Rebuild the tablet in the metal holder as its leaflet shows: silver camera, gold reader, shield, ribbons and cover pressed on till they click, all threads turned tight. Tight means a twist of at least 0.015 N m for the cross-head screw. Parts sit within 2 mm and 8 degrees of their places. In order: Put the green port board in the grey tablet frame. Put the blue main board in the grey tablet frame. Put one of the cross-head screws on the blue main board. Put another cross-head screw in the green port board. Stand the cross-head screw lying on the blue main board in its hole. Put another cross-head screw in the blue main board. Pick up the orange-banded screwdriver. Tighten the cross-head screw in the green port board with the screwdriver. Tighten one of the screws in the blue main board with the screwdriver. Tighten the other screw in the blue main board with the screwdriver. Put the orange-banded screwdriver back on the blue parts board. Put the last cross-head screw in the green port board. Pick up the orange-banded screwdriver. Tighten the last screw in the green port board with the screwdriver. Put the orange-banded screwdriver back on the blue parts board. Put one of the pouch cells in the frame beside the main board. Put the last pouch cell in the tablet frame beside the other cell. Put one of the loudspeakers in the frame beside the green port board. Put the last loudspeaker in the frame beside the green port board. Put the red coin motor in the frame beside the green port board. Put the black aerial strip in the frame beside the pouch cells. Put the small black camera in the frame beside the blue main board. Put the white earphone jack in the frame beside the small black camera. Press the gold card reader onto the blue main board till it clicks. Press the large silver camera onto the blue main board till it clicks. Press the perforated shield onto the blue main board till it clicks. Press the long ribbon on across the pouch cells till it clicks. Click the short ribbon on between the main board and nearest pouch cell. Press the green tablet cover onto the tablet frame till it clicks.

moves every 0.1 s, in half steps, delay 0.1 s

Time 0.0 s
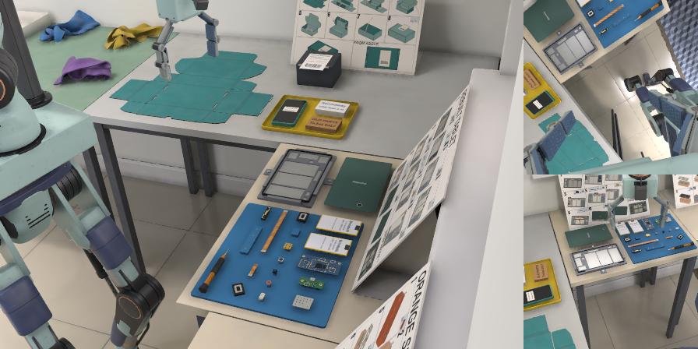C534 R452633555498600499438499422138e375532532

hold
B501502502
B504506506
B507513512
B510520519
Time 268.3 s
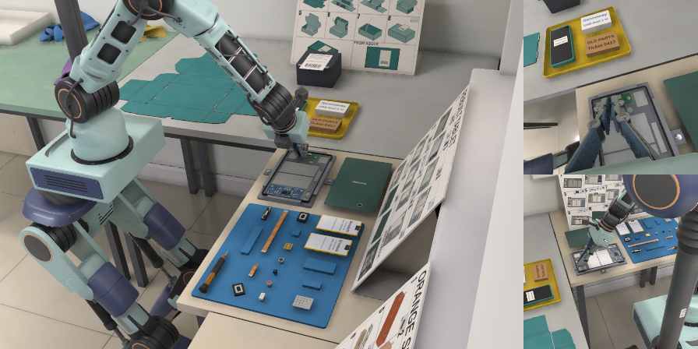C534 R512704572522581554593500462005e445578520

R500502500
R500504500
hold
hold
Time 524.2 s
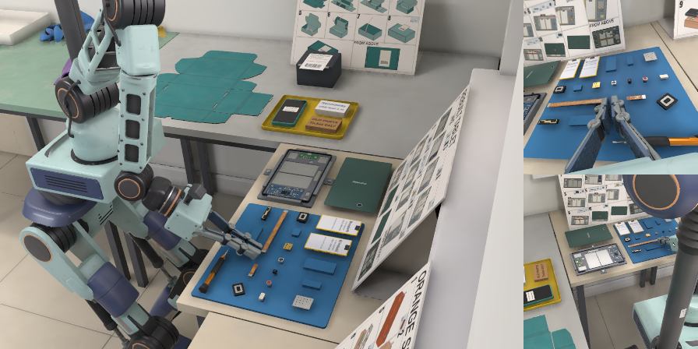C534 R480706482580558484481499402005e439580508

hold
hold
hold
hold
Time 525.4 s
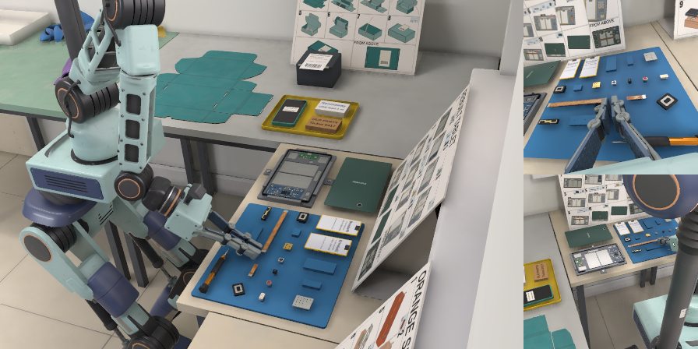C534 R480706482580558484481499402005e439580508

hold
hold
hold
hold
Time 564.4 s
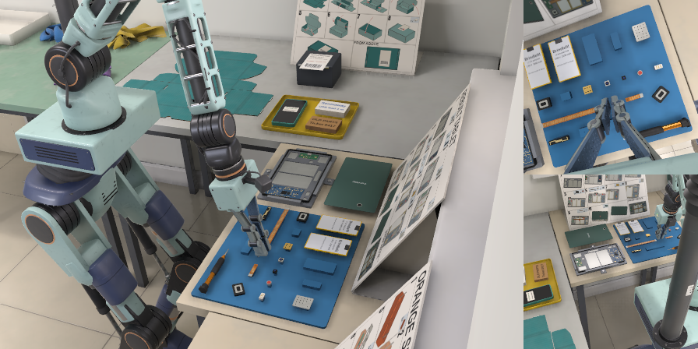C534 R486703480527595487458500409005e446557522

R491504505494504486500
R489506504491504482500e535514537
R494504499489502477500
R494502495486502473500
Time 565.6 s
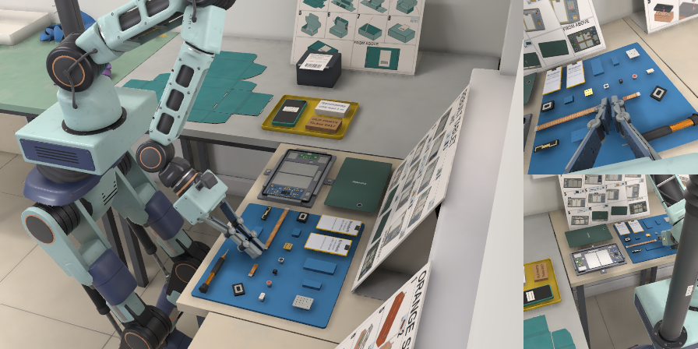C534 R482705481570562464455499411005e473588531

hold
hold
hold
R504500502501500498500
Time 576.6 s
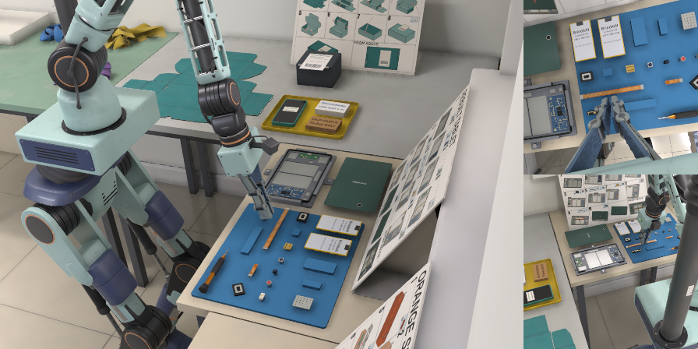C534 R490698507522597494471500404004e450555550

R509504564507506523500
R509506582506510521500
R511506592505512518500
R514508591506512516500
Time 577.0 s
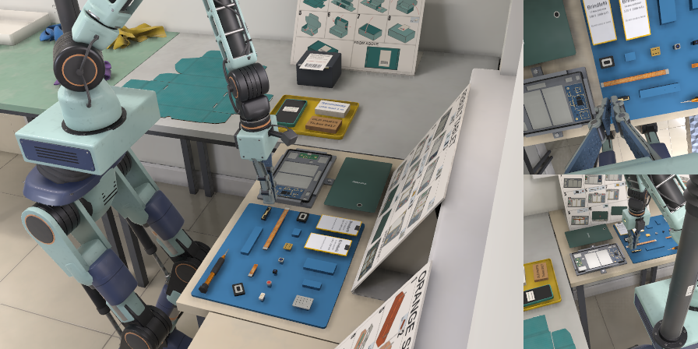C534 R492699524505600498466500406004e454561569

R514512585505508509500
R511516574503502504500
R507518554
R504518529
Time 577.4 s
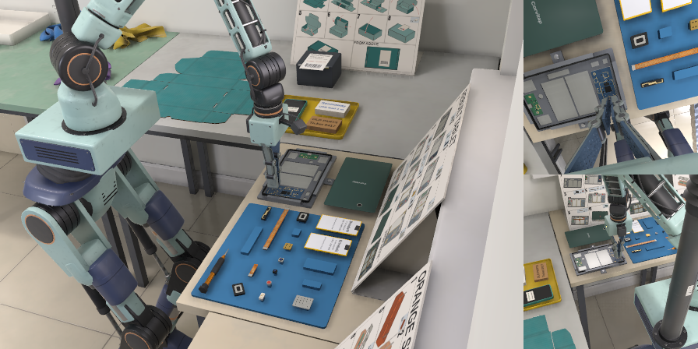C534 R495702540501600500463500407004e454564579

R503512512
hold
hold
hold
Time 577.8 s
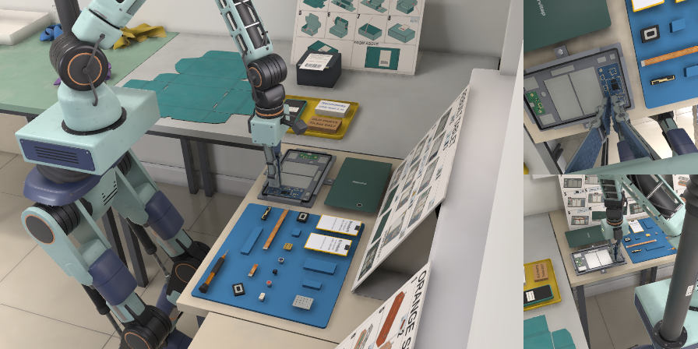C534 R495704542501600500463500407004e455565579

hold
R500500500500504500500
R502502501503506499500
R502504501
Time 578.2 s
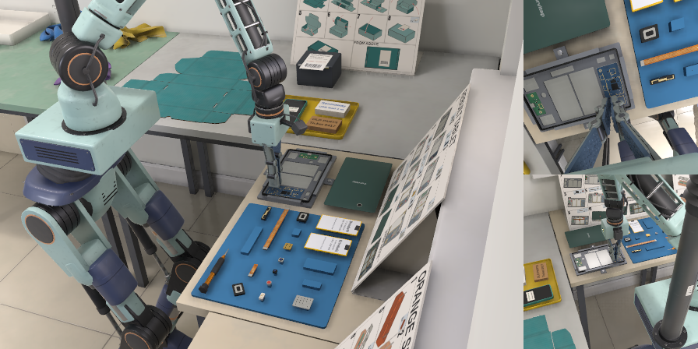C534 R495704542501600501461501408004e455565579

R500504500
hold
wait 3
R500502500
hold
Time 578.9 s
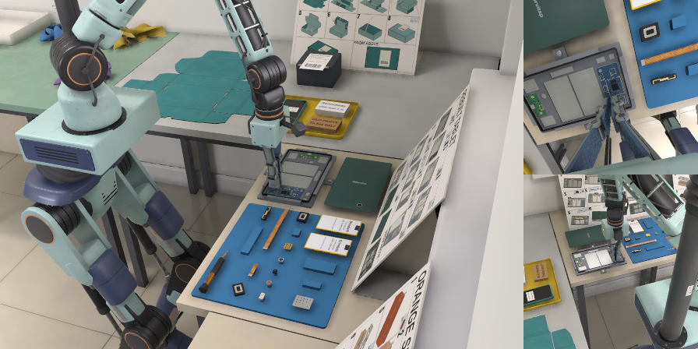C534 R495705542501600501461502408004e455565578

R500502500
R500502500
hold
hold
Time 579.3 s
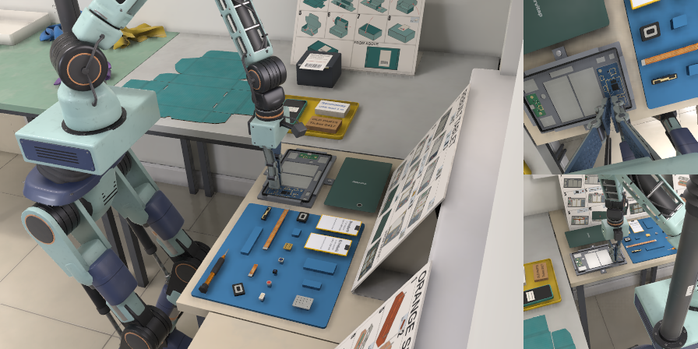C534 R495705542501600501461502408004e455566578

hold
hold
hold
R500498500
R500496500
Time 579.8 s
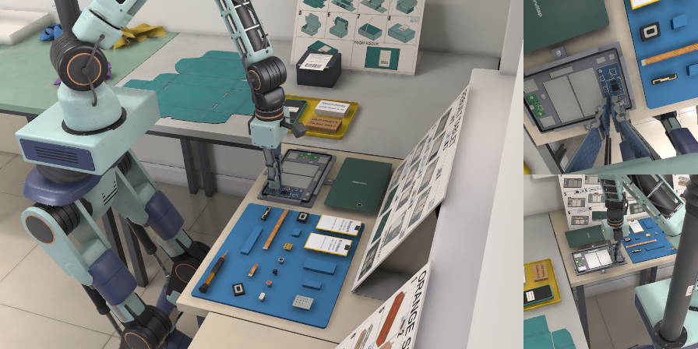C534 R495705542501600501461502408005e455565578

R500494500
R502494501
R502494501
R504494500
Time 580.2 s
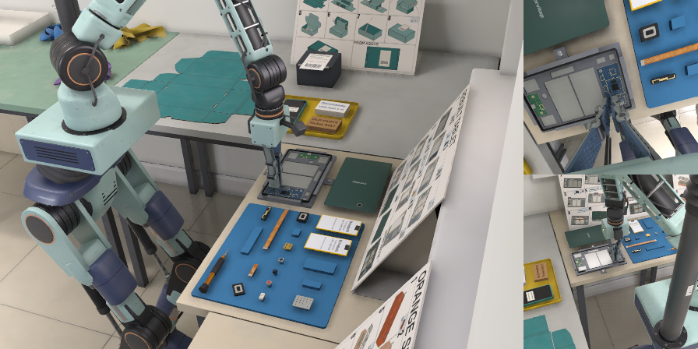C534 R495704542501600501461502408005e455565578

R508498497
R511500496
hold
R503500499
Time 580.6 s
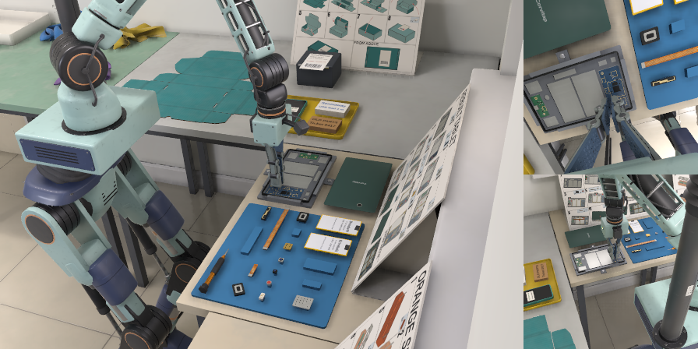C534 R497703542501600501461502408005e455565578

R500500500
hold
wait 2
R500502500
Re508500506
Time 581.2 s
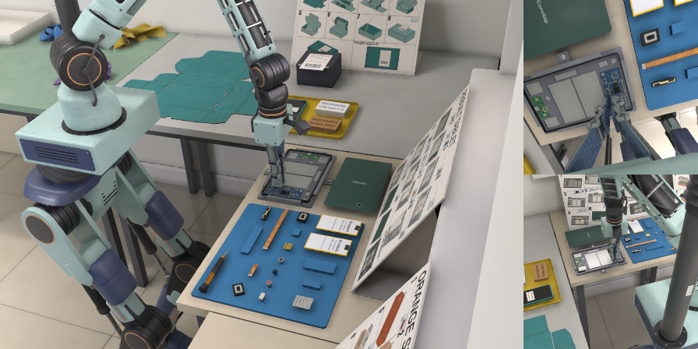C534 R497703542501600501461502408005e455565578

Re513494504
Re519488498
Re521486494
Re521486493
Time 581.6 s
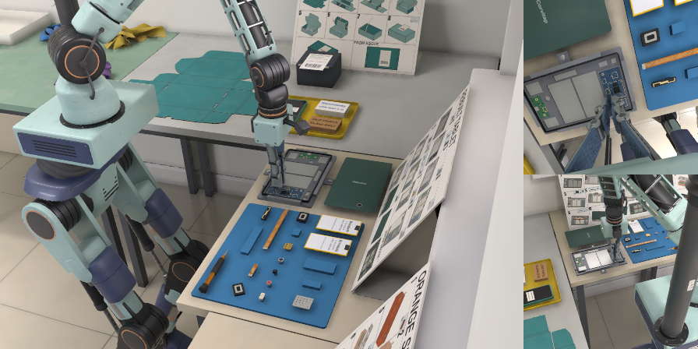C534 R497703542501600501461501408005e459563578

Re520484490
Re520484490
Re518486491
Re514488494
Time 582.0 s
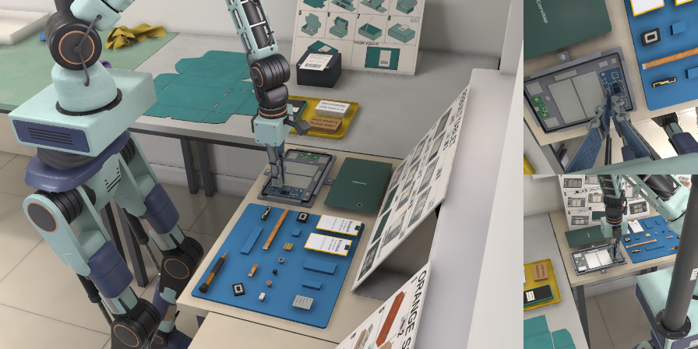C534 R497704541501600501461501408005e463561576

R499498502e510490494
Re506492496
hold
hold
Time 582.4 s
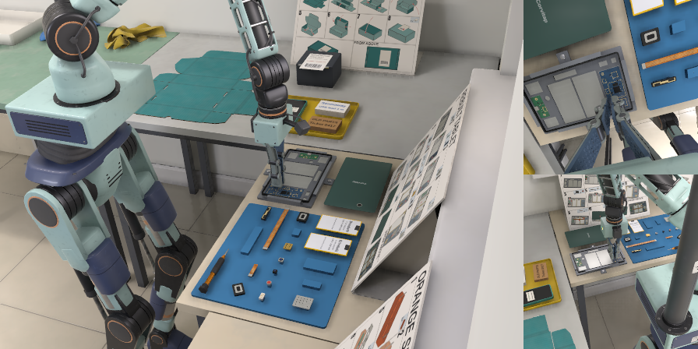C534 R497703542501600501461501408005e465559576

hold
hold
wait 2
Re499490479
Re500482460
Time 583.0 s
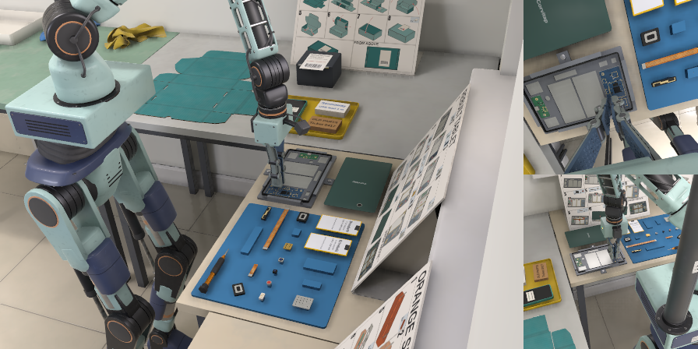C534 R497703542501600501461501408005e465558574

Re500482458
R500500500498500499500e499482457
R499498502495494491500e493476454
R498496504493486483500
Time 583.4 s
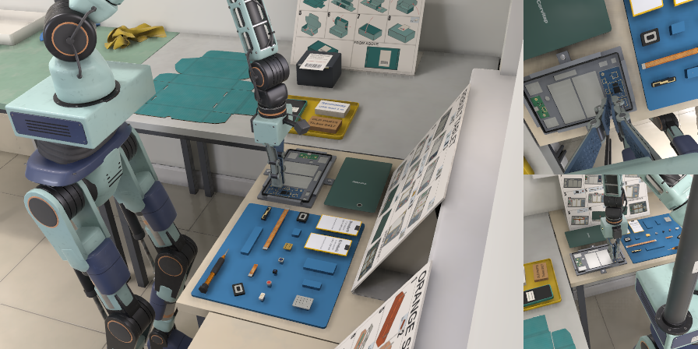C534 R497703542504600499462501407005e464554564

R496496505491484478500
R495498502492484476500
R493496497493484479500
R495496496493482477500
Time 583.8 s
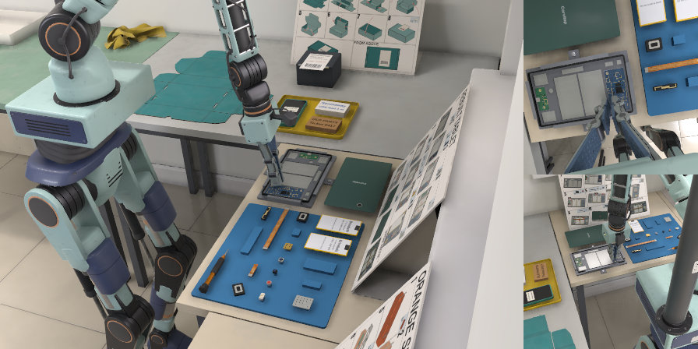C534 R495703542521598493474499404005e461549543

R497496501496482476500
R496498503496484476500
R496498503498484477500
R496498503499484475500
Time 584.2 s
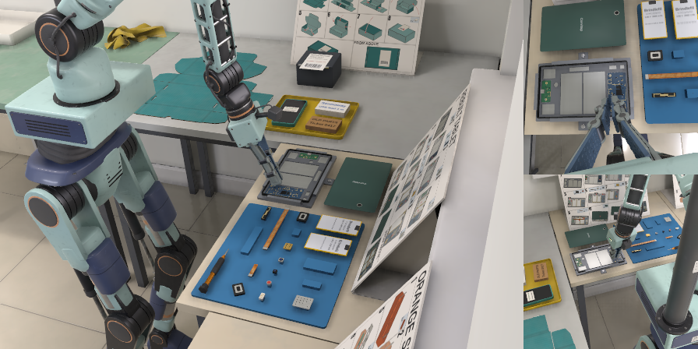C534 R495702542539592493486498401005e460554523

R497500501498490472500
R497502501500496469500
R496502503498500468500
R496502503498500468500
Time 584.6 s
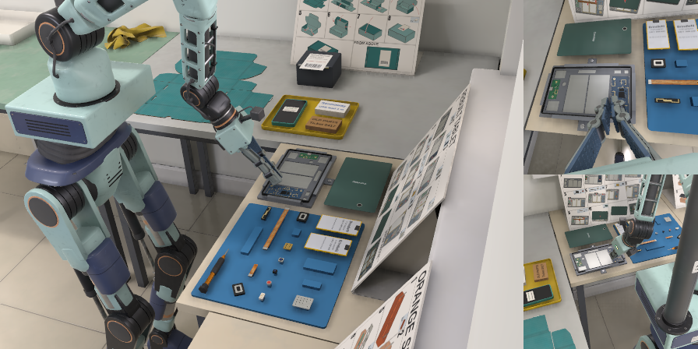C534 R494702542558581494491499400005e462566511

R496502503498500468500
R496504500498500468500e523596471
R495506502498500468500
R495506502499500470500
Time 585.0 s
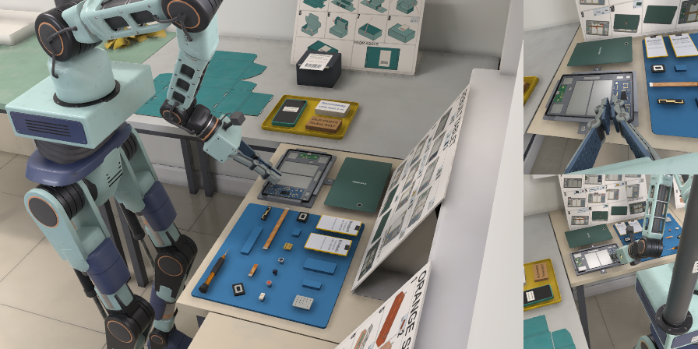C534 R493703543576565493491500400005e467586505

R496504503498500481500
hold
hold
hold
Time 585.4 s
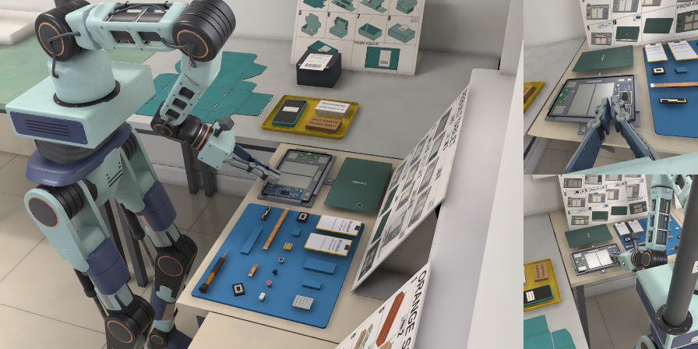C534 R493703543581558492491500400005e469594505

R498504495
R497506492
R496508494
R497506496
R500504500
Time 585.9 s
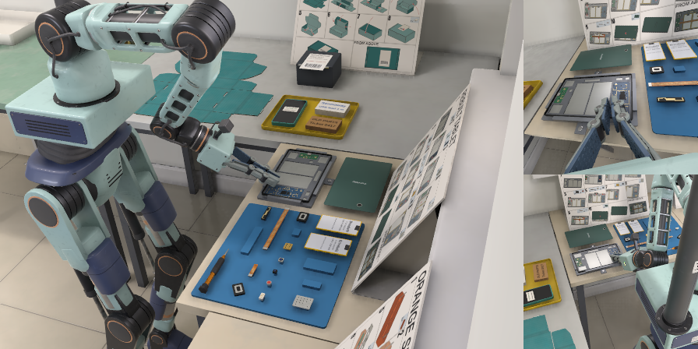C534 R492704542581558492491500400005e469595505

R500502500
hold
hold
R500500500500496500500
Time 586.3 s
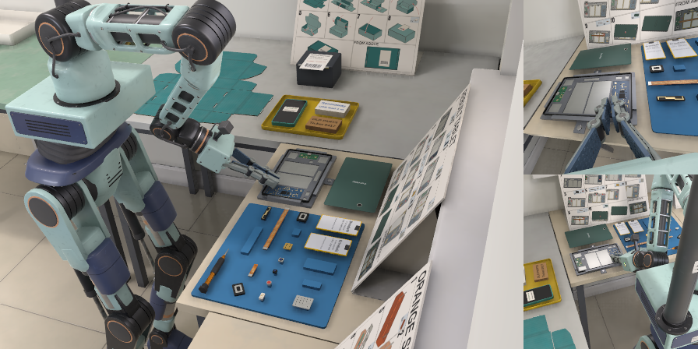C534 R492705542581558492491500400005e469595505

R500500500500494500500
hold
hold
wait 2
R500500500500498500500
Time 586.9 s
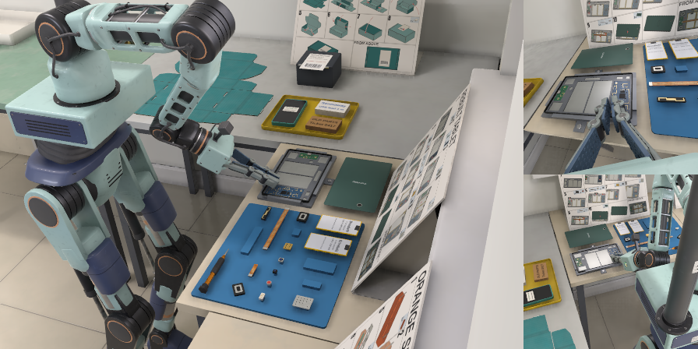C534 R492705542581558494493500400005e468594505

hold
hold
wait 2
R500500500501500498500
hold
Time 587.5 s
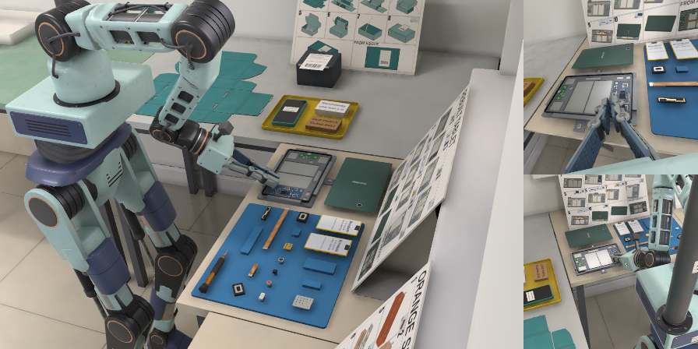C534 R492705542582558495494500400005e468595504

hold
hold
R502502501
hold
R500502500
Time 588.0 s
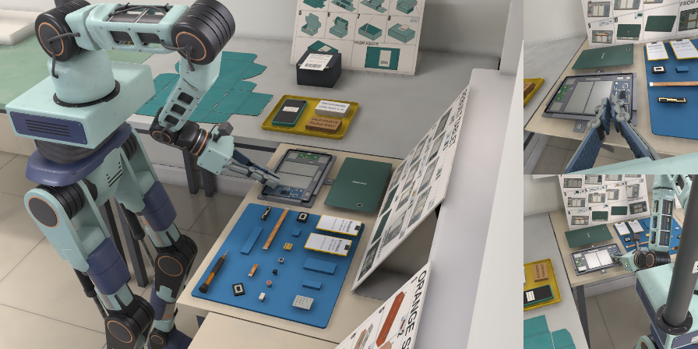C534 R492705542582557495494500400005e468595504

hold
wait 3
R500502500
hold
hold
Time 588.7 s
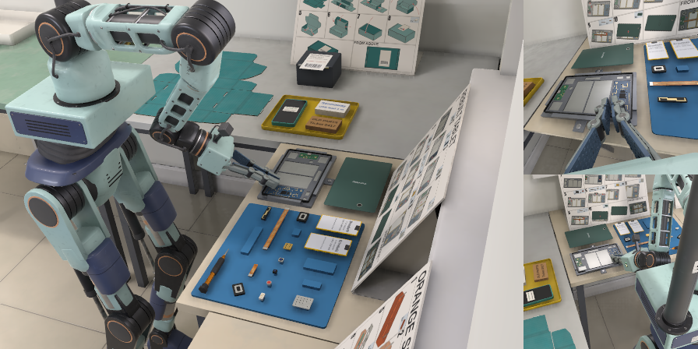C534 R492705542582557495494500400005e468595504

hold
hold
R500502500
hold
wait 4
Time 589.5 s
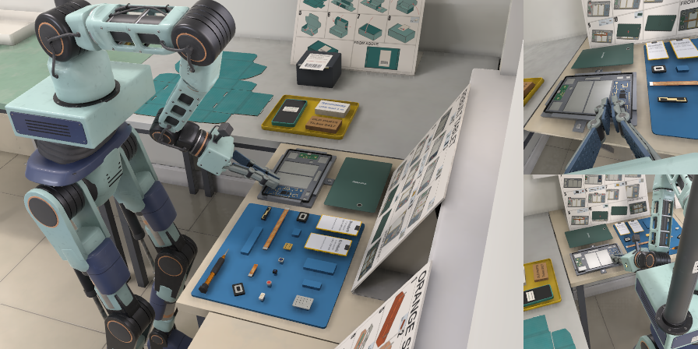C534 R492705542582557495494500400005e468596504

R500504500
hold
hold
hold
hold
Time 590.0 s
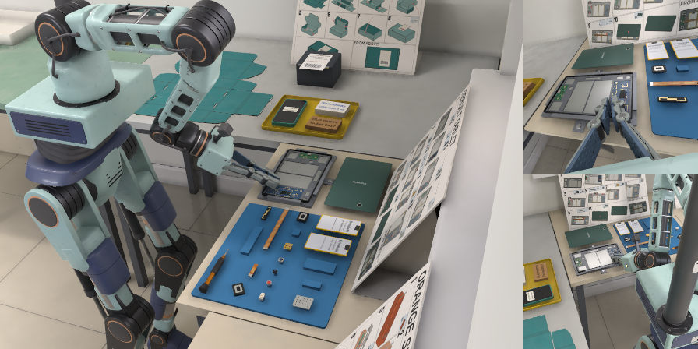C534 R492705542582557495494500400005e468596504

hold
hold
hold
R500506500
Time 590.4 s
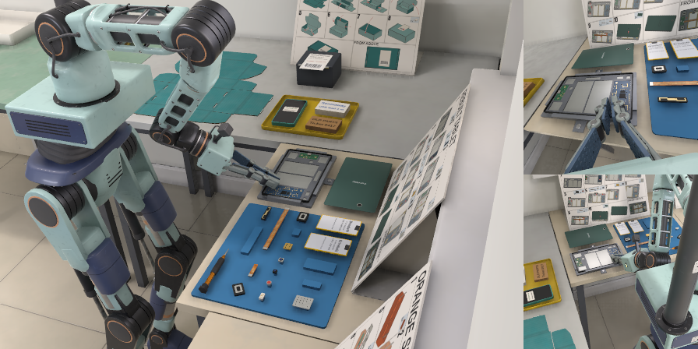C534 R492705542582557495494500400005e468596504

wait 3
R500504500
hold
R500502500
R500500500
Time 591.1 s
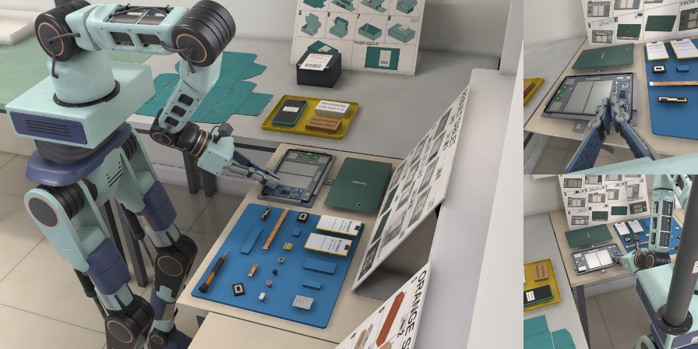C534 R492705542582557495494500400004e468596504

R500496500
R500494500
R500496500
hold
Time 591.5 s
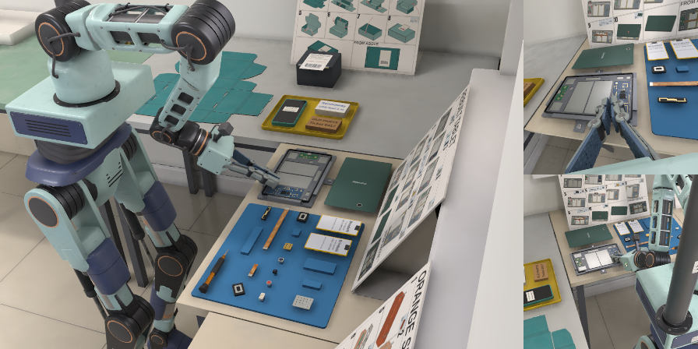C534 R492705542582557495494500400004e468594504

hold
R503494499500500509500
R504488500499502520500
R502488501499504526500
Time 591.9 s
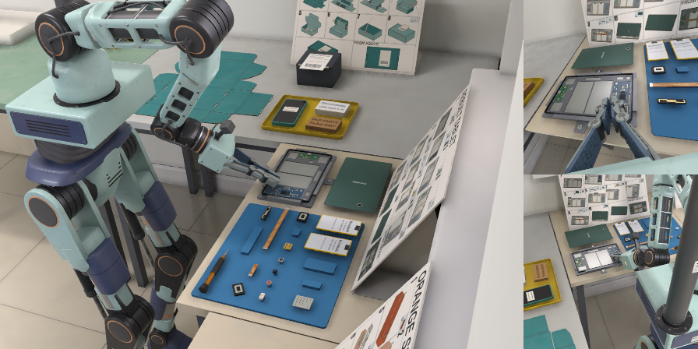C534 R493703542578563495494500400004e467587505

R499492502501504530500
R499494502503504530500e477412520
R499494502503506530500
R500496500503506530500
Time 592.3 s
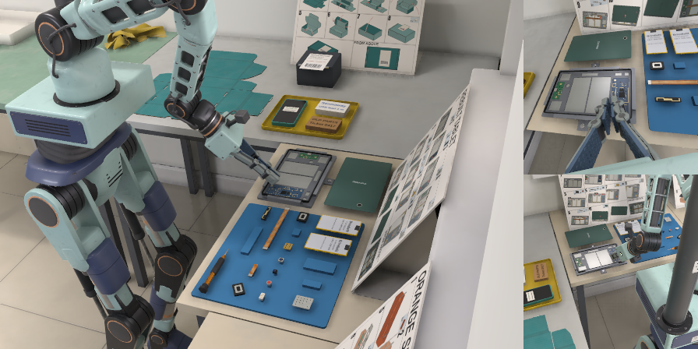C534 R492702542562578493490499401004e463569511

R502496501503504530500
R500496500503504530500
R499496502503504530500
R502498501504504529500
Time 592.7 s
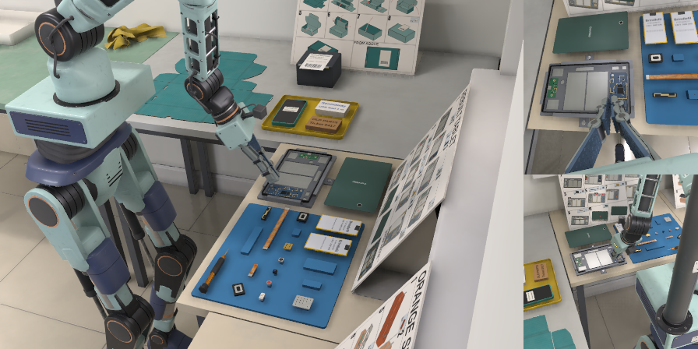C534 R493701542542590493487499401004e459555520

R504502500504506529500
R503504499504506529500
R503504499504506529500
R504504500505506527500
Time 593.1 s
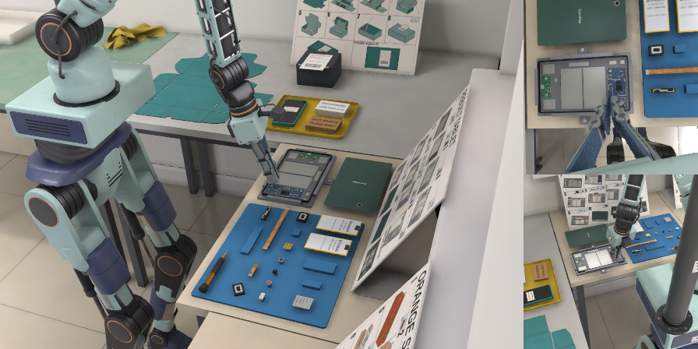C534 R493702542522597496482500402004e460548537

R507504503504506524500
R508508502504504524500
R506510501504502524500
R502510496502500519500
